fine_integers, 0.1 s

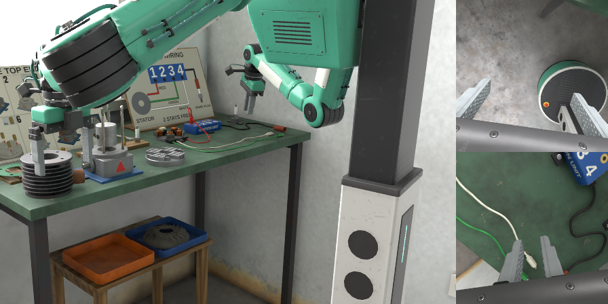R 538 -502 107, 19 -13 -97, 79 -56 23, 24. L 407 422 149, 0 0 -100, 0 -100 0, 110. Base. Camera -439 1086 473, 53 -80 -27, -83 -56 3
53790,-50177,10728,26050,13476,1679,2353,40740,42245,14891,31397,10,-41,11000,0,0,0

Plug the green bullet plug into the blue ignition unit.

51170,-51346,10243,25020,14430,-127,2353,40749,42241,14897,31389,9,-36,11000,3,-9,3
